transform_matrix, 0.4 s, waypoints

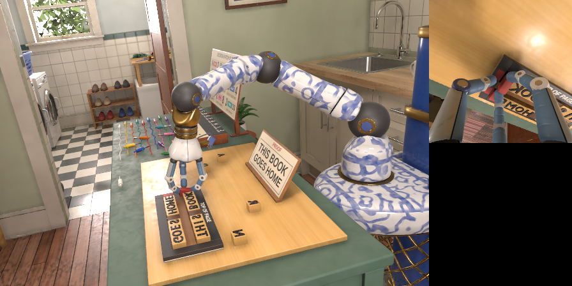R 594 5 45, 15 -4 -99, 0 100 -4, 25, tips 0 -17 144, 21 8 146, -21 8 146. Base. Camera 645 862 480, -16 -92 -35, -97 21 -11
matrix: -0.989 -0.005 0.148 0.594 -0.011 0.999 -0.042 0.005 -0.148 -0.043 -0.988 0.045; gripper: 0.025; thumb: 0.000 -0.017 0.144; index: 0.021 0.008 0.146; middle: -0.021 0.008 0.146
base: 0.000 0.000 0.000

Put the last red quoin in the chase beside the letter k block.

matrix: -0.995 -0.007 0.102 0.595 -0.011 0.999 -0.036 0.005 -0.102 -0.037 -0.994 0.039; gripper: 0.010; index: 0.013 0.007 0.143; middle: -0.013 0.008 0.143
